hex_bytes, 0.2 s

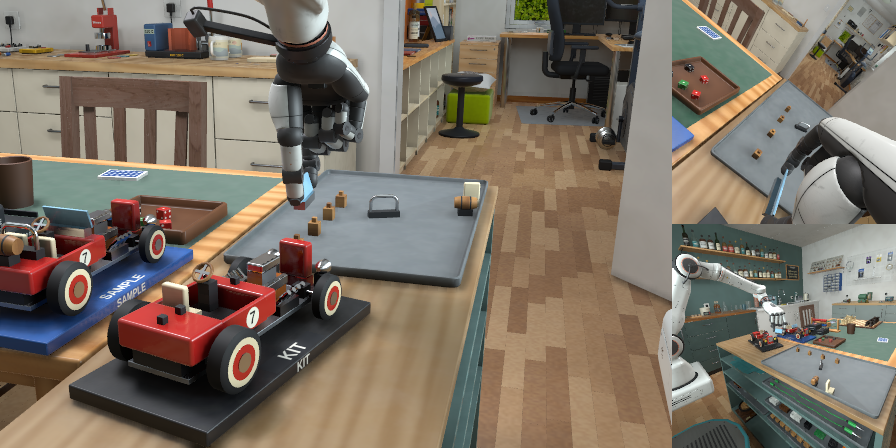R -40 237 944, 1 100 0, 20 0 98, 40, tips 22 25 176, 22 109 178, 9 64 89, -14 61 80, -31 60 72. Base. Camera 1137, 0 30 95, 100 -1 0

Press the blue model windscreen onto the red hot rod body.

8386597CD8117EF56DD13800800800800800800800800800800800800800800800800800800
